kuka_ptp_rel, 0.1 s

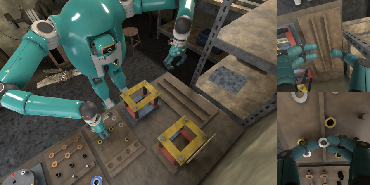R joints 71 66 -76 102 80 -73 53, 448 -265 7, 0 0 -100, 100 -1 0, 16, tips 0 -19 129, 12 15 130, -12 14 130. L joints 86 71 -67 107 -85 89 130, 454 241 176, 1 -1 -100, 26 97 0, 27, tips 0 23 129, 12 -22 130, -12 -22 130. Torso joints 476. Base. Camera 794 -251 705, -49 34 -80, 62 79 -5

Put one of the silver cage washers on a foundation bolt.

R: PTP_REL {A1 0.21, A2 0.21, A3 0.16, A4 0.25, A5 0.24, A6 -0.28, A7 0.03}
R: GRIP(1.1)
